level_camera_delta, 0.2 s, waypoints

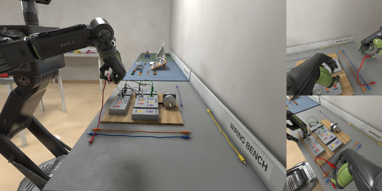R -142 184 692, -49 82 28, 84 37 40, 2, tips 19 34 107, 19 56 107, 7 45 63, -10 43 56, -22 42 51. L -160 160 880, 1 84 -55, -100 4 5, 22, tips 15 -28 125, 24 -66 125, 7 -65 125, -10 -40 66, -21 -39 60. Base. Camera 407, 0 33 94, 100 0 0

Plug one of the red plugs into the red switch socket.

R500523525504499515498t501505498i501496498m500500500r500500500l501499501 L509504448491499500499t500500500i500500500m500500500r500500500l501500499 B500500500
